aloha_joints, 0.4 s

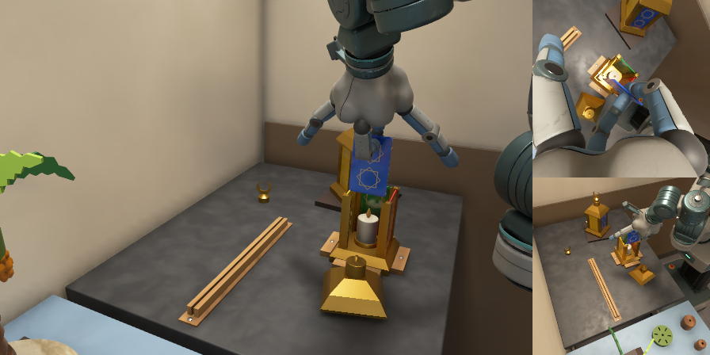R joints -19 -16 -3 114 83 66 138, 458 7 213, 0 -50 -87, -100 0 0, 160, tips 0 -113 147, 19 0 159, 0 112 147, 8 0 142. Torso joints 493. Base. Camera 332 645 414, 41 -84 -36, -90 -44 1
[-0.338, -0.285, -0.047, 1.994, 1.440, 1.150, 2.406, 1.00, 0.000, -0.113, 0.147, 0.019, 0.000, 0.159, 0.000, 0.112, 0.147, 0.008, 0.000, 0.142, 0.493, 0.000, 0.000, 0.000]

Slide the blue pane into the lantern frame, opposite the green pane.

[-0.371, -0.209, -0.063, 2.055, 1.308, 1.134, 2.504, 1.00, 0.000, -0.113, 0.147, 0.005, 0.000, 0.152, 0.000, 0.112, 0.147, 0.011, 0.000, 0.141, 0.493, 0.000, 0.000, 0.000]
